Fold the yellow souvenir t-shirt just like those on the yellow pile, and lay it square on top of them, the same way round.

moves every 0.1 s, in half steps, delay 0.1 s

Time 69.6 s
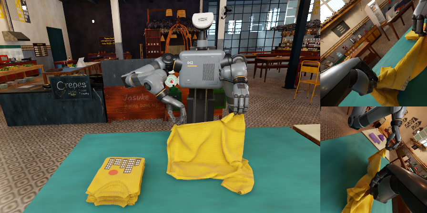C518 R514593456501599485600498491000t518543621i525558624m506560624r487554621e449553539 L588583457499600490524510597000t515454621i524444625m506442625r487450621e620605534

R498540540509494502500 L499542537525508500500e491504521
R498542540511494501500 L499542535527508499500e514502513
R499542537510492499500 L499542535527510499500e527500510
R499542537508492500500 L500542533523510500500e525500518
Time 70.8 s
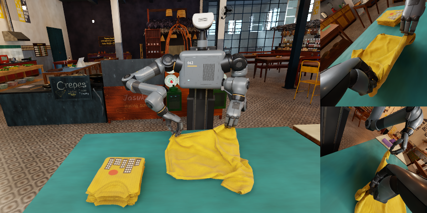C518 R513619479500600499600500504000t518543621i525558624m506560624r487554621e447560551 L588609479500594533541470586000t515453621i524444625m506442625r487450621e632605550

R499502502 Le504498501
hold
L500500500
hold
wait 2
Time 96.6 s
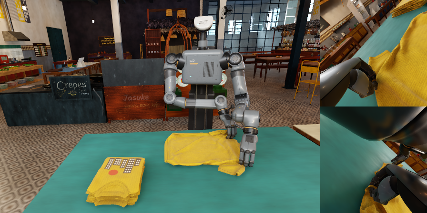C518 R602641505501600500522500402000t518543619i525558623m506560623r486560621e515596570 L595640438500600500541500591000t518456620i525441623m506441623r486440621e634597544

R498504500m500493498r500498500 L500506500t503479489i499515494m500506498
Rt503521489i499485494m500492497 Lm500506498r500503500
R500506500m500492497r500497499 Lt503482491i499514495
R498506500t503520491i499485495 L500508500t503485493i499513495m500506498r500502500
Rt503518492i499486495m500493498 Lt502487495i499511497m500505499
Rt503520490i499485494m500492497 Lt503484492i499513495m500506498
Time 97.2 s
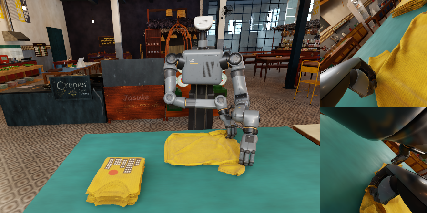C518 R602641505501600499522499402000t517544620i525559623m506559623r487557621e515596570 L595640438500600500541500591000t517455619i525442623m506442623r487444621e634597544

R498508499t504523488i499483493m500491497r500498500 L500508500t504478489i499516493m500508497r500501500
Lt504477488i499517493r500502500
Ri499482493 Lm500508497
Rm500491496 L500508500t504477488i499518493
Rt504524488 Lt504476487m500509496
Rm500490496
Rr500498500
Ri498481492
R498506499t504525487 L500506500
R496496499502498501500 L500496500500500500500r500501500
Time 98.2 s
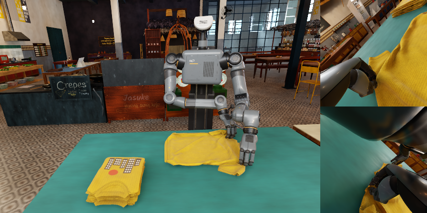C518 R602641505501600499522499402000t517544620i525559624m506559624r487555621e515596570 L595640438500600500541500591000t517455620i524442624m506443623r487446621e633597544

R496482499500496502500m500489496 L500484498
R493462498500494500500 L499464496498502500500i499518492m500509496
R491446498500492500500r500499500 L497446497496502499500
R487436497500488502500 L495436497496502499500
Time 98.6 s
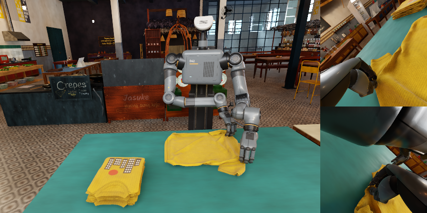C518 R600635504500600500526500403000t517544621i525559624m506559625r487554621e514595569 L595635438499600499542501591000t517455620i524442624m506443624r487447621e634597544

R484430496502488501500 L491430496496504499500
R482428494502488500500e479482476 L490430492496504499500
R482430494500486500500 L488432493494504500500
R478432495500484502500 L486432493494504500500
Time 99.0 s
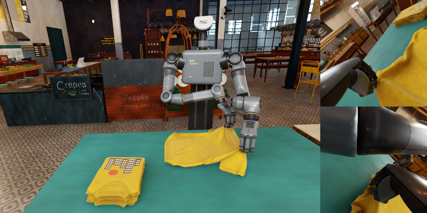C518 R597620503500600500534500406000t517544621i525559624m506559625r487553621e510593565 L593620437500600495544504590000t517455620i524442624m506443624r487447621e634595541

R476432496500484502500 L482430494491506498500
R474430494500484500500i498480492m500489495 L478430495491506498500
R472432495500484500500 L476432496492506500500
R467434494500484500500t504526486r500499500 L472432495492506500500
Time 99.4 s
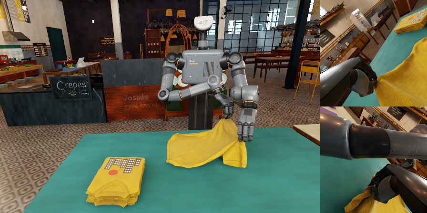C518 R591605502500600500546500411000t517544621i525558624m506558624r487553621e505589561 L589605435501599489548509587000t517455620i524442624m506443624r487447621e634593537

R466434494500484502500 L469434493491506498500
R465434492500484502500m500489495 L467434494491506498500
R465434492502484500500 L466434494492506500500
R461436493502484500500 L464436497492506500500
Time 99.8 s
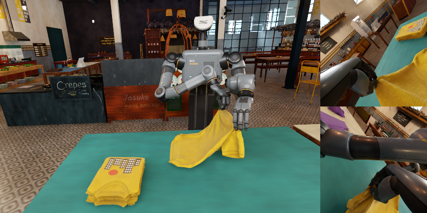C518 R584590500499600500556501417000t516545621i524558625m506558624r487552621e501584558 L582590434501598482552515584000t517455620i524442624m506443624r487447621e631589532

R462436495500484500500 L464436497491506498500
R462438495500484502500 L464436495489506499500
R461438493500484502500 L464438495490506501500
R461440493500486500500 L464440495492506500500
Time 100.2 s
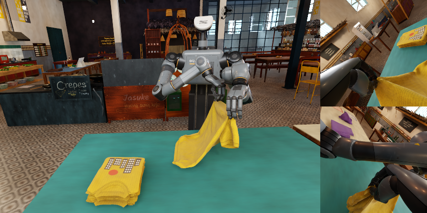C518 R576576499499600500566501425000t516545620i524558625m506558624r487552621e497579554 L574576432501597475556520581000t517455620i524442624m506443624r487447621e627584526

R459440494500488500500 L464440495493506498500
R455442495500490500500 L462442497493506498500
R455442495500490500500i498480491e476466486 L458442498493508498500
R454442497500488502500e459452486 L458442496493508498500
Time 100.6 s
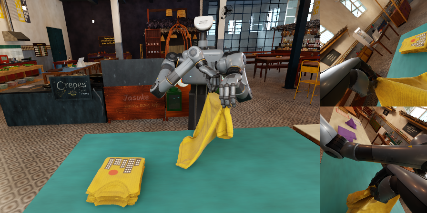C518 R566563498499600500573500431000t516545620i524558625m506558624r487552621e494574551 L566563431501595470560523577000t517455620i524442624m506443624r487447621e623577520

R453442495500488502500e456448489 L456442497493506498500
R451444496502490500500e455444493 L454444497493506498500
R450444496502490500500e454450499 L454444497491506498500
R450444496500488500500e453448504 L454444497491506498500
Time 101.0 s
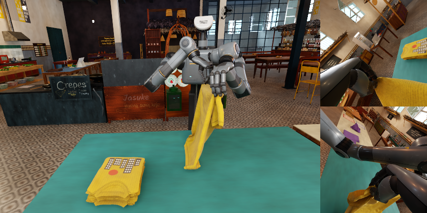C518 R556550497499600500578501438000t516545620i524558625m506558624r487552621e484563549 L556550430501594466564526572000t517455620i524442624m506443624r487447621e617569515

R450446496500488500500e462450504 L452446498493508498500
R448448497500490500500e467454507 L449448501493508498500
R445450496500490500500e466454511 L449450501492508500500e487452481
R444450498501488496500e472464511 L450450498492508502500e491452482
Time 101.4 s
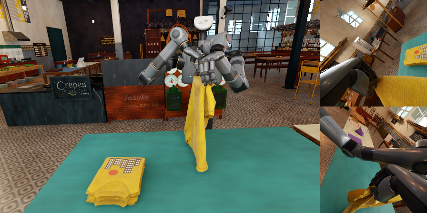C518 R544538496499600500583501445000t516545620i524558625m506558625r487552621e476552550 L545538429501592460568528567000t517455620i524442624m506443624r487447621e610560511

R444452498501490489500 L450452498493508506500
R442456498500492485500e478488518 L446454499492510510500
R440458499499492482500e468482527 L444458500493512512500e484466494
R442462500499492482500e473486525 L449464501495510512500e494466491
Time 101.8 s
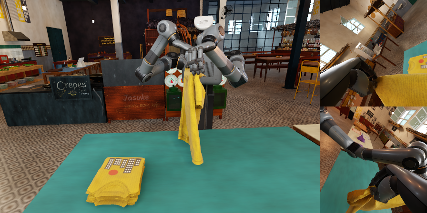C518 R532528495508600500587493451000t516545620i524558625m506558625r487552621e470547553 L533528429493590456571535561000t517455620i524442624m506443624r487447621e606550509

R451468500500492485500e485496514 L457468503494508510500e491474496
R465478501501494489500 L468476502496508507500e487482499
R477486500500498492500 L477486500498506507500
hold
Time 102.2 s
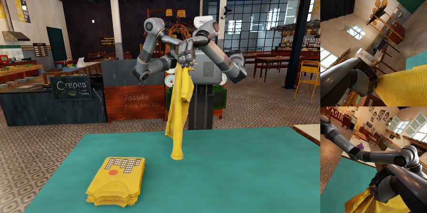C518 R522522495519598500588483455000t516545620i524558625m506558625r487552621e466545557 L524522429485587454572542555000t517454620i524442624m506443624r487447621e604544508

R498498500500498500500 L498498500
hold
hold
hold
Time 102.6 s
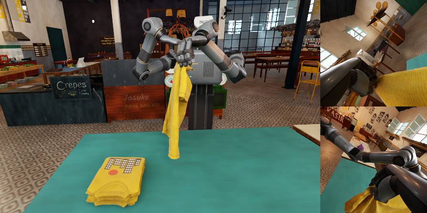C518 R521521495520598500588482456000t516545620i524558625m506558625r487552621e466545557 L523521429484587454572543555000t517454620i524442624m506443624r487447621e603544508

hold
hold
hold
hold
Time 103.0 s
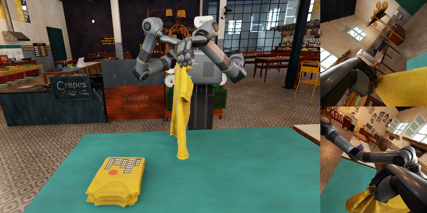C518 R521521495520598500588482456000t516545620i524558625m506558625r487552621e466545557 L523522429484587454572543555000t517454620i524442624m506443624r487447621e603544508

hold
hold
hold
hold
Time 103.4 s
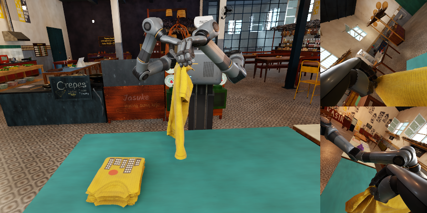C518 R522521495520598500588482456000t516545620i524558625m506558625r487552621e466545557 L523522429484587454572543555000t517454620i524442624m506443624r487447621e604544508

hold
hold
hold
hold
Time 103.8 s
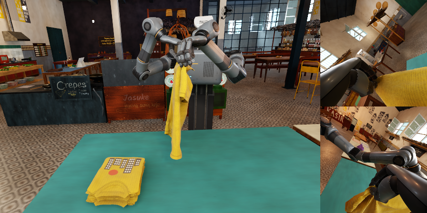C518 R522521495520598500588482456000t516545620i524558625m506558625r487552621e466545557 L523522429484587454572543555000t517454620i524442624m506443624r487447621e604544508

hold
hold
hold
hold
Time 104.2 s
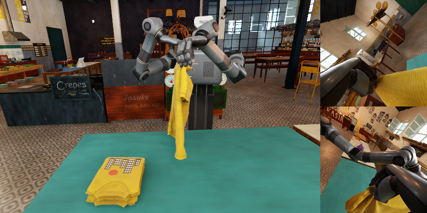C518 R522521495520598500588482456000t516545620i524558625m506558625r487552621e466545557 L523522429484587454572543555000t517454620i524442624m506443624r487447621e603544508

hold
hold
hold
hold
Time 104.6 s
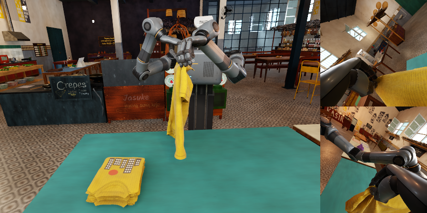C518 R522521495520598500588482456000t516545620i524558625m506558625r487552621e466545557 L523522429484587454572543555000t517454620i524442624m506443624r487447621e603544508

hold
hold
hold
hold
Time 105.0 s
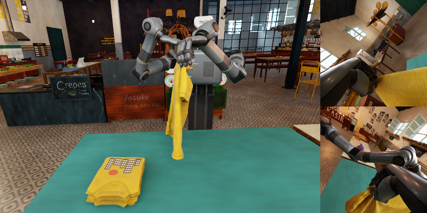C518 R522521495520598500588482456000t516545620i524558625m506558625r487552621e466545557 L523522429484587454572543555000t517454620i524442624m506443624r487447621e603544508

hold
hold
hold
hold
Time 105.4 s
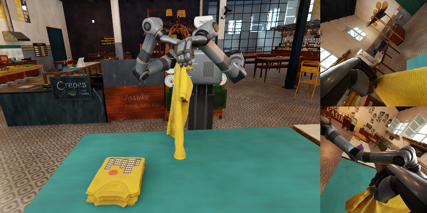C518 R522521495520598500588482456000t516545620i524558625m506558625r487552621e466545557 L523522429484587454572543555000t517454620i524442624m506443624r487447621e603544508

hold
R507506502500502500500 L508506500
R517514502500502502500 L516514500500498500500
R527524501 L525524500501496498500
R535532501500502502500 L533532500501496498500
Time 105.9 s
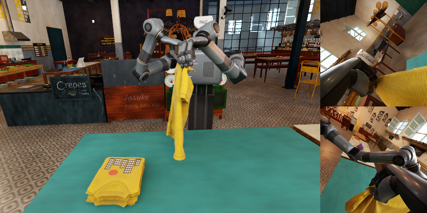C518 R523523495519598500588483455000t516545620i524558625m506558625r487552621e466546557 L524523429484587453572543555000t517454620i524442624m506443624r487447621e605546508

R542540502501504504500 L541540498503494497500
R546544501501504504500 L545544499504494499500
R548546502500504502500 L548546500504494499500
R548546502500504500500 L548546500505494497500
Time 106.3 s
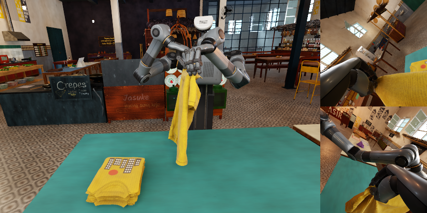C518 R532531495517599501587485453000t516545620i524558625m506558625r487552621e467550557 L533531429487588455570540559000t517454620i524442624m506443624r487447621e610553509

R550546502500506500500 L548544500505496497500
R548546502500506500500 L548544500506496499500
R549544504500504500500 L548546500506494499500
R550544504500504502500 L549546498505494497500
